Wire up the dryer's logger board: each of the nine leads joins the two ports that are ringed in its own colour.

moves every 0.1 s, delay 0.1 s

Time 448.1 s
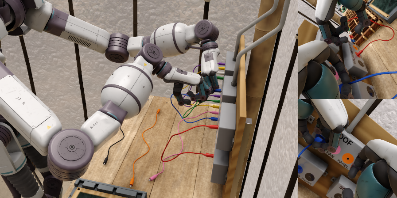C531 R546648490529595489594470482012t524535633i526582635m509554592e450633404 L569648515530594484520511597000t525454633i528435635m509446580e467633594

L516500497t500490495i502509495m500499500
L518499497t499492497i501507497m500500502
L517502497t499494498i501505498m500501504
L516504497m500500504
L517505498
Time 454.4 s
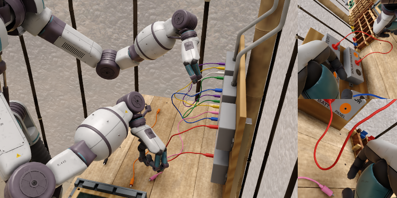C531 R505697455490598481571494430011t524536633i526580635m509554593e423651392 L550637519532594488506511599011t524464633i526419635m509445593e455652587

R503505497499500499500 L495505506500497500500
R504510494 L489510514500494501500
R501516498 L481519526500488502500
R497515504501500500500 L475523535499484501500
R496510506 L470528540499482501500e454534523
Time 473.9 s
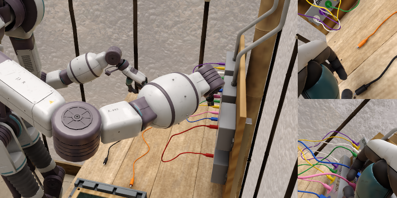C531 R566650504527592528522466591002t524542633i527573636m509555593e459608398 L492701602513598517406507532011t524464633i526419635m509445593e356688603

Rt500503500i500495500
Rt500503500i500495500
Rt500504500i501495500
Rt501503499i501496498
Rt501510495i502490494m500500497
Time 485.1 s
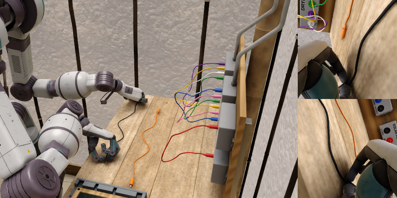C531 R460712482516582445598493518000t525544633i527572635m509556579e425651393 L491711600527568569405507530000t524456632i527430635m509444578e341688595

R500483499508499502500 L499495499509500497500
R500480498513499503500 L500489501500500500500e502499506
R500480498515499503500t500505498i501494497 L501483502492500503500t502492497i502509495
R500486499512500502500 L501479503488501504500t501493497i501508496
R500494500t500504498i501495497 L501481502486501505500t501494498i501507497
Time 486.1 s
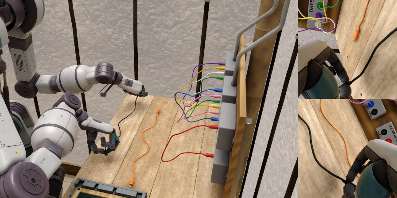C531 R460703482513592462598493518000t524544633i527572635m509556579e420644383 L491701600525574562405507531000t524456632i527430635m509444578e345687601

hold
hold
hold
L500501500
hold
hold
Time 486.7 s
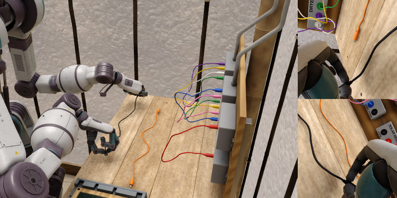C531 R460703482513592462598493518000t524544633i527572635m509556579e421644383 L491701600525574562405507531000t524457633i528430635m509444578e345687601

hold
R500491500501498500500e504494497 L499493499500501500500
R502480499501497500500e506488494 L499484497499503501500
R506464499501495500500t500505498i501494497e508481490 L500470493499506502500
R511453500502492500500t500504498i501495497e509474487 L501460489498509503500t500496498i500505497
R518449501502488501500t500505498i501494497e510466483 L501457483498512504500
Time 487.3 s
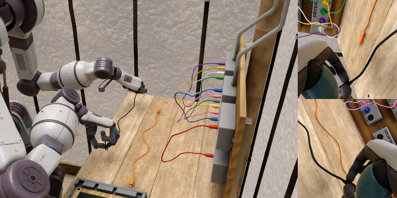C531 R462690482516592465597492525000t524544633i527571635m509556579e423637379 L490691597529575559408505538000t524457633i528430635m509444578e349686607

R526450502503486501500e509461480 L502459478497514504500t501494498i501506497
R533455503504483500500t500506498i501493497e506458478 L505463471497516505500t501493497i501507496
R538462504505481500500t501507497i502492496e502458477 L506469465497517506500t502492497i502509496
R543469504505480501500t501509496i502491495e500460479 L507476460497518506500t502491496i502510495
R547471503505481500500t501510495i502490494e498461482 L509480458496518506500t501490495i502511494
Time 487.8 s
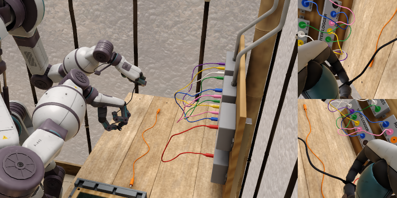C531 R479669485524594476585491551000t524545633i528571635m509556579e427617369 L492674581537580547421500562000t525457633i528430635m509444578e366683618

R549474502505481500500t502511495i502489493 L509486456496518506500
R552475500505481500500 L509488455496519506500t501488495i502512494
R554477498505481501500 L509491454496519506500
R555479496505482501500 L509492454495519506500e540498493
R556481494505483500500e508474498 L509494453495518506500e538499488
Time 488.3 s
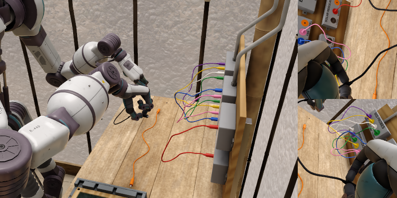C531 R504657485529595491565488575000t524545632i528571635m509556579e428602365 L497668558542586530445498583000t524456633i527430635m509444578e385681618

R557485493505484500500 L509495453496518506500e537498486
R558489493505484500500 L509495455496517505500e537496485
R558499494505485500500 L508497458496516505500e533497485
R556514494504486500500 L506500467497513505500e525498487
R552524496504487500500 L505498478498509503500
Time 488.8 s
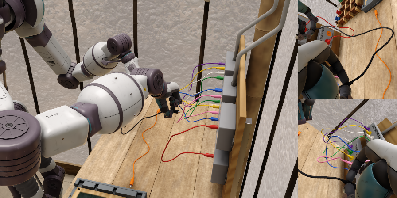C531 R532655483529596506543482589000t524545632i528571635m509556579e436594369 L500666537541590515470498595000t524456633i527430635m509444578e402680611

R543536499503490500500 L503499489
R533546503502492500500 Lt502492497i502509495
R528545510501494499500 Lt501496499i501506497
R527539517501495499500
R524533527501497499500
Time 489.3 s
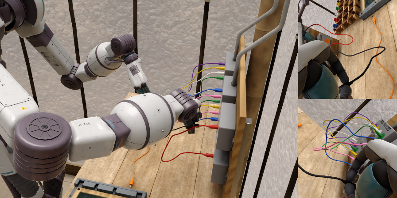C531 R550674486527595513530479593000t524545632i528571635m509556579e447606382 L501666534540591512473499596000t524457633i527430635m509444578e404680610

R521527534e523517534 Lt501495498
R518519538e524511533
R517515537499500499500e522508533
R517513532e519509532
R519511526e516508530
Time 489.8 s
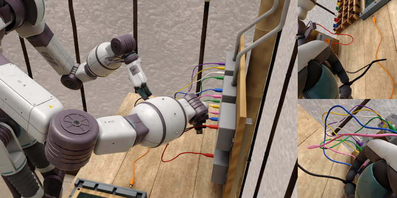C531 R560684503527595514528478593000t524545632i528571635m509556579e458613399 L501666534540591512473499596000t524457633i527430635m509444578e404680610

R516509517e511507522
R510508509e507505514
R505502503
Rt501506498i501491495
Rt501503499i500494496
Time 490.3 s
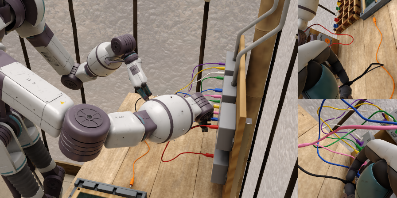C531 R565687508528595514529478593000t524545632i528571635m509556579e461615405 L501666534540591512473499596000t524457633i527430635m509444578e404680610

hold
Ri501495497
hold
hold
hold
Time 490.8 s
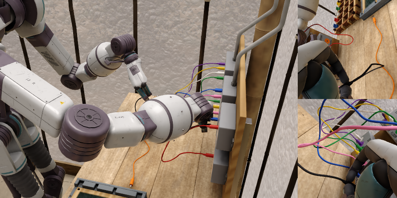C531 R565687508528595514529478593000t525544633i527571635m509556579e461615405 L501666534540591512473499596000t524457633i527430635m509444578e404680610

hold
R501500500
R502501499
R504501499
R505500498501500501500
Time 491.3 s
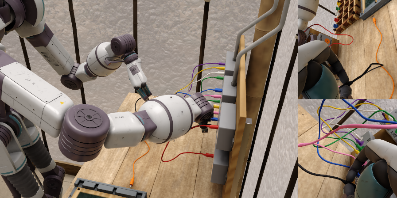C531 R566687507528595514529478593000t525544633i527571635m509556579e461616406 L501666534540591512473499596000t524457633i527430635m509444578e404680610

R507499498501501501500
R507500497
R506500499
R504500499
R503500500
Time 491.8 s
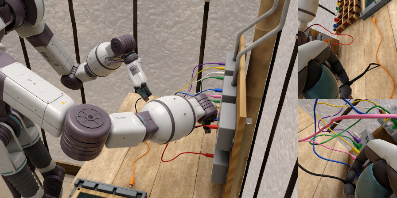C531 R568687506527595514529478593000t525544633i527571635m509556579e462616407 L501666534540591512473499596000t524457633i527430635m509444578e404680610

R502500499
R502500499
R502500499
Ri501494497
Rt500506498i501493496
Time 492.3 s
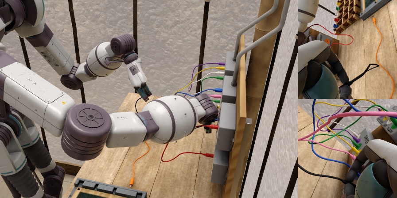C531 R569687506527595514530478593000t525544633i527571635m509556579e462617408 L501666534540591512473499596000t524457633i527430635m509444578e404680610

R501500499t500507497i501492495
Rt501509497i502491495
Rt501510496i502490494
Ri502489494
R500500499499497496500t500509496i501490494
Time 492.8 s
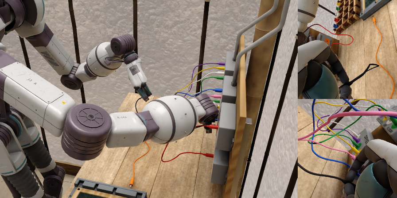C531 R569687506527595514530478593000t525545633i527571635m509556579e462617408 L501666534540591512473499596000t524457633i527430635m509444578e404680610

R500500499498494492500t501508497i502491495
R500499499499495493500
R500497499t500507497
R500496500
R500496501i501492495
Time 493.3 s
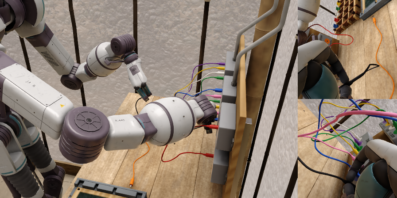C531 R569686506534593515522477595000t525545633i528571635m509556579e461618407 L501666534540591512473499596000t524457633i527430635m509444578e404680610

R501497501
hold
hold
hold
R501498498499500499500t500513493i503487492m500499501
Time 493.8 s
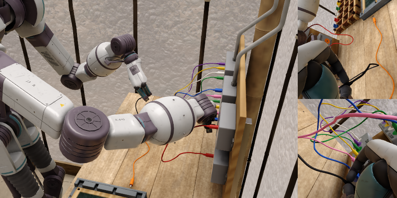C531 R569686506533593515522477595000t526544633i527571635m509556579e461618407 L501666534540591512473499596000t524457633i527430635m509444578e404680610

R503498497499500498500t502521488i505480487
R504498497t502523486i505478485
R505499497t502524486i504477485
R506499496m500501499
R507499496
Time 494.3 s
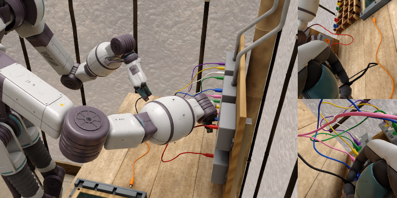C531 R570686506535593514522478595000t526544634i528571635m509555579e461618407 L501666534540591512473499596000t524457633i527430635m509444578e404680610

R508499495
R508498495
R506499496
R505499496500501499500
hold
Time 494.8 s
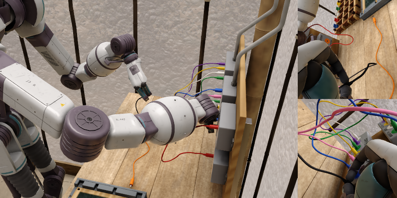C531 R571686505535593514522478595000t526545633i528571635m509556578e461618407 L501666534540591512473499596000t524457633i527430635m509444578e404680610

hold
hold
R503500498t500512494i502487493
R501500499t499500500i500499500e501496498
R500501499t500499500i500501500
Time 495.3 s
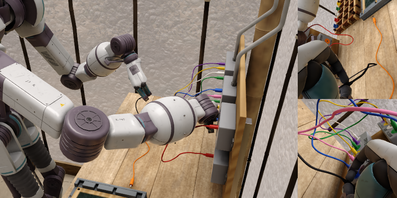C531 R571686505536592514522477595000t527545634i529571635m509556578e461617407 L501666534540591512473499596000t524457633i527430635m509444578e404680610

hold
R497503501t500499500i500501500
R494504502t500498500i500501500 L500500500
R491504503t500495500i499504500
R490503502t500495500i499504500
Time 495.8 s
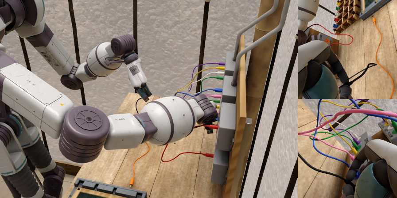C531 R569687506535593514522478595003t526542634i528574636m509556578e461617406 L501666534540591512473499596000t524457633i527430635m509444578e404680610

R494500501t500497500m500499503
Rt499500500i499501500m500498508
R500500501m500498509
Rt498501500m500499509
Rm500500506
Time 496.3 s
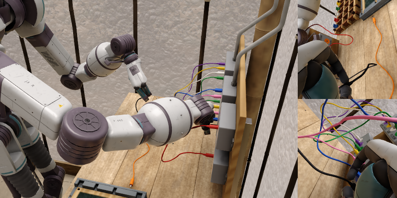C531 R568687506535593514522477595006t525539634i527577636m509554588e460617405 L501666534540591512473499596000t524457633i527430635m509444578e404680610

Rm500501504
Rm500501502
R500498500
Rm500500501
hold
hold
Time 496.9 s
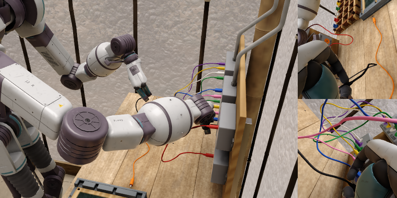C531 R568687506535592514522477595006t524540634i527577636m509555593e460617405 L501666534540591512473499596000t524457633i527430635m509444578e404680610

Rt500502500i500498500
Rt500505500i500495500
Ri500495500
Rt500504500i501495500
Rt500503500i501495500
Rt500503500i501495500
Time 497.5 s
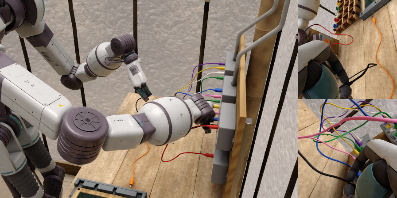C531 R568687506536592514522477595000t524545634i527570636m509555593e460617405 L501666534540591512473499596000t524457633i527430635m509444578e404680610

Rt500504500i500495500
Rt500503498i500496498
Rt501511494i502490494m500500497
Rt502517490i503484490m500499496
Rt503518490i504483490 Lt501496499i502506496
Rm500500496
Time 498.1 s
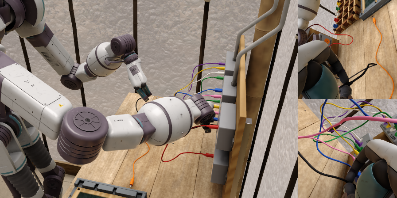C531 R568687506535592514522477595000t524547633i529567635m509554590e460617405 L501666534540591512473499596000t524457633i527430635m509444578e404680610

Rm500500496
Rm500500496
R501500499m500500496
R503500498
R506500497m500500496
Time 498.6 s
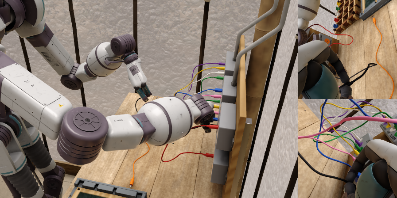C531 R568687506535592514522477595000t524548633i528567635m509554584e460617405 L501666534540591512473499596000t525457634i528431635m509444578e404680610

R508500495
R510500494m500501497
R512499494
R513499493
R512501492
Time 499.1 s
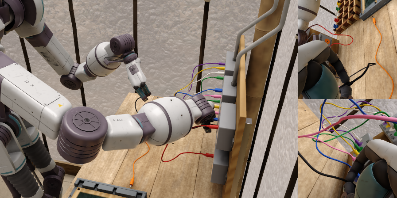C531 R568686506535592514522477595000t526547632i528567635m509555579e460618406 L500666534540591512473499596000t525457634i528431635m509444578e404680610

R512503491
R512503492
R513502494
hold
R512501492
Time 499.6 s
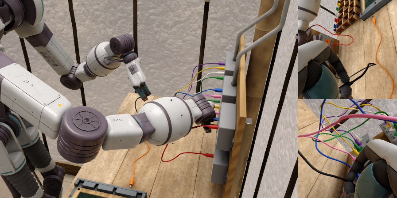C531 R569687506536592514522477595000t527547632i528567635m509555579e460618406 L500666534540591512473499596000t525457634i528431635m509444578e404680610

hold
hold
hold
R507500496t500516492i503485491m500501499
R502500499t499510495i502491494m500500502e501495498
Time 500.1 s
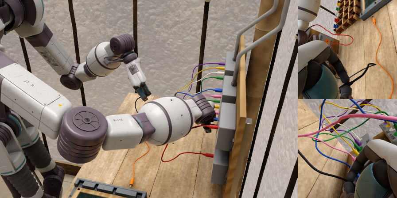C531 R568686506536592513522478595000t527547632i528567635m509555579e460618406 L500666534540591512473499596000t525457634i528431635m509444578e404680610

R501501500t498498499i500504499m500499508
R501501499t498490500i498512500m500500510
R499496499t498488501i498513501m500500508
R495491497t498489502i498511501m499500507
R489486491t499496501i499504500
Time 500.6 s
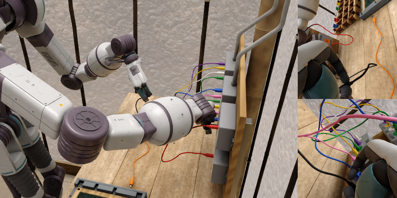C531 R568685506536592514522477595011t524536633i526581635m509555590e460616404 L501666534540591512473499596000t525457634i528431635m509444578e404680610

R484484481
R480486468t500501500i500499500m500500501
R478488459e477490462
R477484457500502501500e475485460
R477472462500505501500e475477461
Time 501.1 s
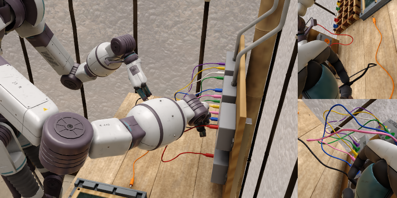C531 R558678490536592513524478595012t524536633i526581635m508554593e451610388 L501666534540591512473499596000t525457634i528431635m509444578e404680610

R476461471500507502500e477471464
R474456479500509502500e479468467
R467460484500511502500e477470468
R460467486500512502500 L501499500500501500500
R451480487501513503500 L506493495499503501500
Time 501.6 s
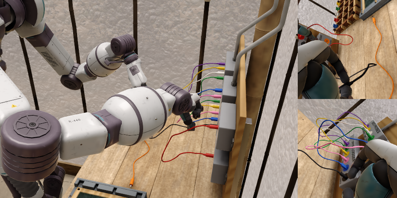C531 R543659479536593507539478589011t524536633i526581635m508554593e438597370 L501666534540591512474499596000t525457634i528431635m509444578e404680610

R446493489501514503500 L512488490499505502500t501495498i500506497
R444506490500515503500 L522480482499509504500
R447512490500515503500 L530473475499513505500
R454517488500517503500 L536470470499515506500t501494498
R461521486500519503500 L536472467499514506500t501493497i501507496e559474469
